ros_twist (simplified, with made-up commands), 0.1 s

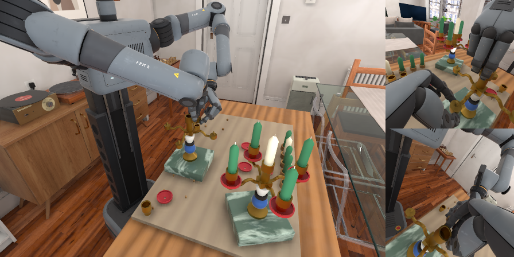R 452 19 229, -1 0 -100, -58 81 0, 6, tips 9 38 122, 25 65 125, 6 54 122, -14 43 56. L 418 103 167, -11 -67 -73, -99 5 11, 9, tips 17 -26 123, 25 -60 125, 6 -45 63, -14 -43 56. Base. Camera 869 -440 567, -57 63 -53, 75 67 -1

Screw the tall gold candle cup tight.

right_twist: {linear: {x: 0.015, y: 0.015, z: 0.011}, angular: {x: 0.00, y: 0.00, z: 0.00}}
right_gripper: {position: 0.000}
right_thumb: {thumb_x: -0.011, thumb_y: -0.042, thumb_z: 0.011}
right_index: {index_x: 0.010, index_y: 0.038, index_z: 0.001}
right_middle: {middle_x: 0.000, middle_y: 0.037, middle_z: 0.007}
right_ring: {ring_x: -0.002, ring_y: -0.011, ring_z: 0.020}
left_twist: {linear: {x: 0.000, y: 0.000, z: 0.000}, angular: {x: 0.00, y: 0.00, z: 0.00}}
left_gripper: {position: 0.000}
left_thumb: {thumb_x: 0.001, thumb_y: -0.019, thumb_z: 0.000}
left_index: {index_x: 0.000, index_y: 0.011, index_z: 0.000}
left_middle: {middle_x: 0.000, middle_y: 0.000, middle_z: 0.000}
left_ring: {ring_x: 0.000, ring_y: 0.000, ring_z: 0.000}
cmd_vel: {linear: {x: 0.000, y: 0.000}, angular: {z: 0.00}}
